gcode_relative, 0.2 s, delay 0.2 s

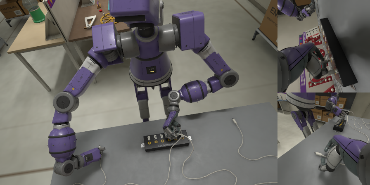R 354 -378 27, -45 -9 -89, -19 98 0, 16, tips 17 25 107, 17 69 108, 6 44 74, -10 40 66. L 363 71 63, 84 35 -42, -41 91 -7, 1, tips 19 -34 106, 19 -56 108, 6 -44 63, -10 -43 56. Base. Camera 736 -30 941, -64 -6 -77, 9 98 -15

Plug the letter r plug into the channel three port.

T1 G91 G1 X0.0 Y0.0 Z0.0 A0.0 B0.0 C0.0 S16.0
T2 G91 G1 X0.2 Y-0.2 Z-3.2 A0.0 B0.0 C0.0 S0.0
